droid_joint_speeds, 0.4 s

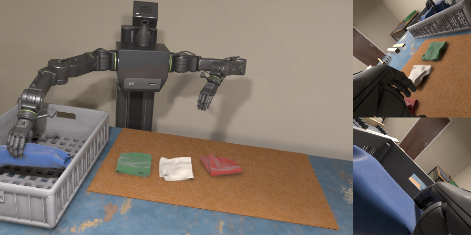R joints 94 45 -102 37 91 -36 10, 728 -504 123, 23 -6 -97, 94 -25 24, 57, tips 16 -1 105, 17 69 106, 3 68 106, -10 68 102, -23 63 91. L joints 94 83 -82 129 92 -53 8, 445 232 178, 13 -11 -99, -75 63 -17, 40, tips 13 -13 104, 18 -66 105, 3 -65 105, -11 -66 102, -23 -68 92. Torso joints 620. Base. Camera 1890 -299 807, -88 25 -41, 23 97 10

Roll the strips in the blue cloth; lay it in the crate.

[-0.12, -0.11, 0.09, -0.23, 0.11, 0.04, -0.18, 0.47, 0.000, 0.000, 0.000, 0.000, 0.000, 0.000, 0.000, 0.000, 0.000, 0.000, 0.000, 0.000, 0.000, 0.000, 0.000, 0.00, 0.00, 0.00, 0.00, 0.00, 0.00, 0.00, 0.50, 0.000, 0.000, 0.000, 0.000, 0.000, 0.000, 0.000, 0.000, 0.000, 0.000, 0.000, 0.000, 0.000, 0.000, 0.000, 0.000, 0.000, 0.000, 0.000]
